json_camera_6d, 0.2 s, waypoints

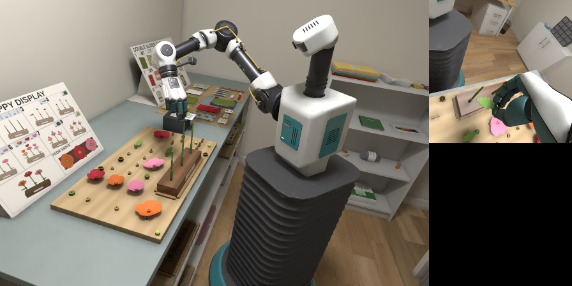R -130 -102 972, -6 83 56, 44 53 -73, 6, tips 16 37 125, 24 58 125, 6 57 125, -10 41 60, -22 41 55. Base. Camera 618, 11 -87 -49
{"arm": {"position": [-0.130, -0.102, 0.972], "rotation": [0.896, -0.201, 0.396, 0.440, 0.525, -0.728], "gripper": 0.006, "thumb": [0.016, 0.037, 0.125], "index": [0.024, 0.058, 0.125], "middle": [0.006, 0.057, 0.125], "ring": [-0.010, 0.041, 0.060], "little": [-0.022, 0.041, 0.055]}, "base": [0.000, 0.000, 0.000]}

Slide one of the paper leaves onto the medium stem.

{"arm": {"position": [-0.088, -0.114, 0.953], "rotation": [0.952, -0.149, 0.267, 0.305, 0.543, -0.782], "gripper": 0.000, "thumb": [0.016, 0.041, 0.123], "index": [0.024, 0.056, 0.124], "middle": [0.006, 0.056, 0.125], "ring": [-0.010, 0.041, 0.060], "little": [-0.021, 0.040, 0.054]}, "base": [0.000, 0.000, 0.001]}
